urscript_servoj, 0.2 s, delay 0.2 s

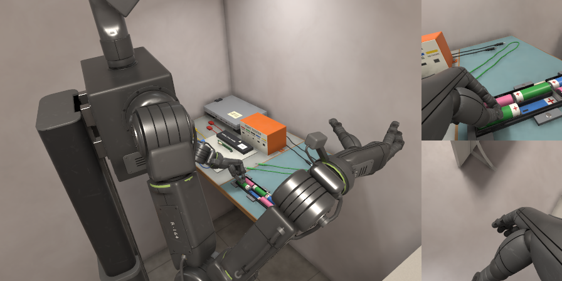R joints -5 20 55 137 82 -65 73, 394 -366 502, 61 78 13, 79 -60 -9, 81, tips 13 -10 103, 18 89 104, 3 90 105, -11 90 102, -24 88 86. L joints -8 41 -44 107 -22 -32 100, 380 135 32, 20 -48 -85, -97 -23 -10, 0, tips 13 -32 105, 15 -40 105, 5 -37 60, -8 -34 53, -18 -33 48. Torso joints 866. Base. Camera -10 -726 805, 27 81 -52, 92 -38 -12
servoj([-0.0828, 0.3471, 0.9619, 2.3832, 1.4285, -1.1398, 1.2705]) # right
rq_move(0) # right
set_thumb([0.013, -0.010, 0.103]) # right
set_index([0.018, 0.089, 0.104]) # right
set_middle([0.003, 0.090, 0.105]) # right
set_ring([-0.011, 0.090, 0.102]) # right
set_little([-0.024, 0.088, 0.086]) # right
servoj([-0.1358, 0.7207, -0.7754, 1.8704, -0.3857, -0.5644, 1.7501]) # left
rq_move(255) # left
set_thumb([0.013, -0.032, 0.105]) # left
set_index([0.015, -0.040, 0.105]) # left
set_middle([0.005, -0.037, 0.060]) # left
set_ring([-0.008, -0.034, 0.053]) # left
set_little([-0.018, -0.033, 0.048]) # left
set_torso([0.866])
set_base([0.000, 0.000, 0.0000])

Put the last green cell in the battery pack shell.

servoj([-0.0811, 0.3480, 0.9575, 2.3814, 1.4247, -1.1386, 1.2713]) # right
servoj([-0.1301, 0.7031, -0.7790, 1.8266, -0.4065, -0.5391, 1.7642]) # left
set_thumb([0.014, -0.043, 0.102]) # left
set_index([0.016, -0.033, 0.102]) # left
set_middle([0.005, -0.037, 0.057]) # left
set_ring([-0.008, -0.034, 0.051]) # left
set_little([-0.018, -0.034, 0.046]) # left
set_base([0.000, 0.000, -0.0006])
